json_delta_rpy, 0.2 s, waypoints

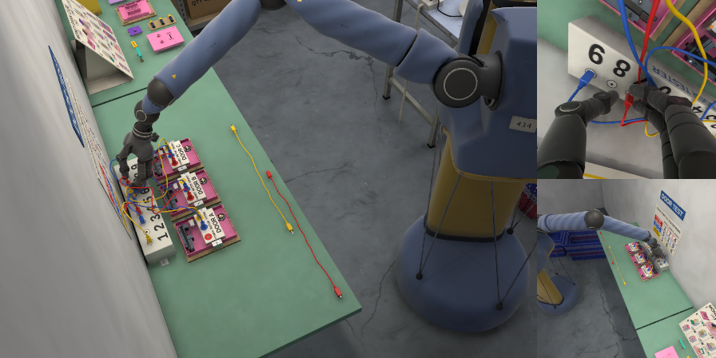R 234 -1227 88, 31 -37 -88, 52 84 -16, 18, tips 0 -24 177, 15 13 175, -15 21 179. Base. Camera 1211 -521 1375, -61 -15 -78, -14 99 -8

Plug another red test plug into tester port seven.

{"arm": {"position": {"x": -9.7, "y": 13.2, "z": 33.0}, "rotation": {"roll": -0.1, "pitch": 0.0, "yaw": 0.0}, "grip": 0.17, "thumb": {"thumb_x": 0.0, "thumb_y": 1.0, "thumb_z": -1.0}, "index": {"index_x": 0.0, "index_y": 14.0, "index_z": 4.0}, "middle": {"middle_x": 0.0, "middle_y": 2.0, "middle_z": 0.0}}, "base": {"forward": 0.0, "left": 0.1, "turn_left": 0.0}}
